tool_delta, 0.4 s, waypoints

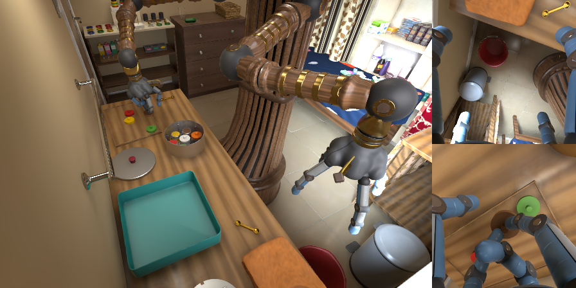R -348 689 1026, 11 99 9, -75 14 -65, 19, tips 0 -64 179, 15 1 178, 0 -26 113, -14 0 178. L 335 514 385, 0 100 0, -100 0 0, 195, tips 0 110 179, 110 0 179, 0 -110 179, -110 0 179. Base. Camera 798, 1 67 74, 100 -1 0

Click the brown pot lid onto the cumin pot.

R577462488500495466501t500500500i496500498m500500500r504500498 L501499501 B500500500
